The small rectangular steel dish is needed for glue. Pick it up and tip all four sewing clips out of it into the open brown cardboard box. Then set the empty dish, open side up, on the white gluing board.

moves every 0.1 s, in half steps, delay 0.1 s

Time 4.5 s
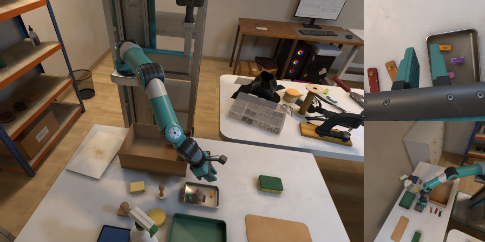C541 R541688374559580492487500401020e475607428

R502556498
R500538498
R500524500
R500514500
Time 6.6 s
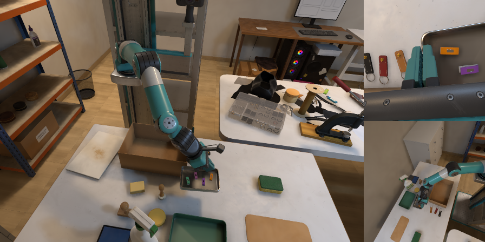C541 R533669378560580499500499400002e469586430

R409460552500462502500
R417480548502468502500
R433490542502474502500
R459498527502484502500
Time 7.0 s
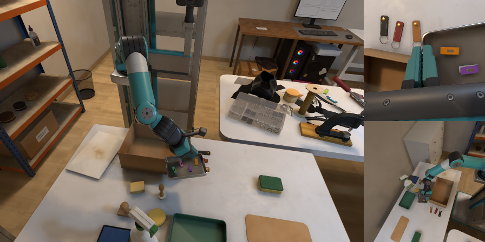C541 R517663388559580513522500403002e459575431

hold
hold
hold
R470498517500490506500
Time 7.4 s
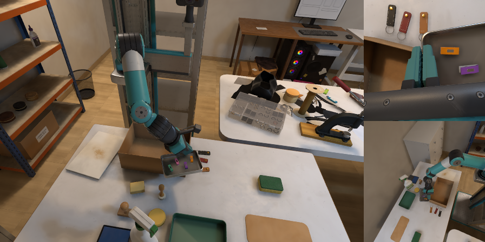C541 R515663389558580515525500403002e458575431

R441496536502478514500
R419490546503468526500
R413488548503462538500
R417486544501462544500
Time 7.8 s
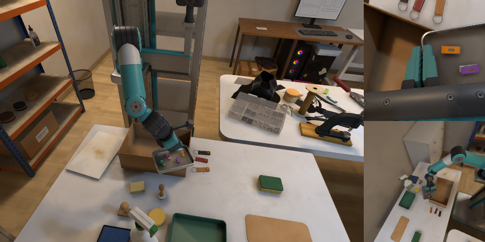C541 R500661398539588526543507410002e455567434

R429486538497464548500
R439486534493464550500
R445486533491466550500
R449486533489468548500
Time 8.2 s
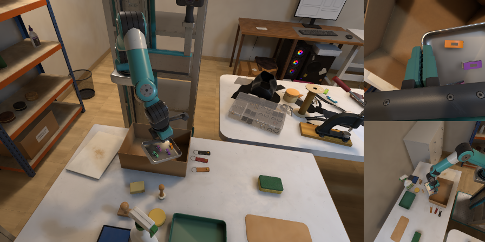C541 R486659405501596528559522423002e461558443

R455486535485470548500
R459488539481472551500
R461490541479472551500
R463490541477472549500
